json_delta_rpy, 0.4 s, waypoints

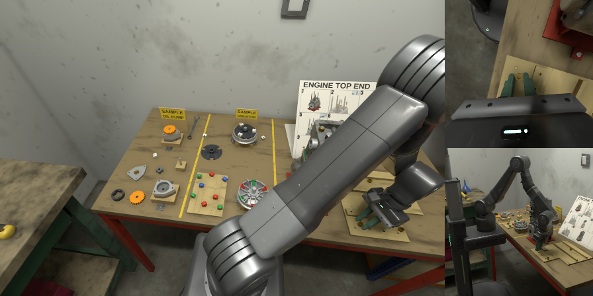R 289 -398 843, -9 23 -97, 93 37 0, 18. Base. Head 9 46. Camera -89 10 1517, 69 11 -72, 15 -99 0

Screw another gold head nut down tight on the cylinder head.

{"arm": {"position": {"x": 0.0, "y": 0.0, "z": 0.1}, "rotation": {"roll": -0.1, "pitch": 0.0, "yaw": 0.0}, "grip": 0.00}, "head": {"pan": -0.2, "tilt": -0.1}}
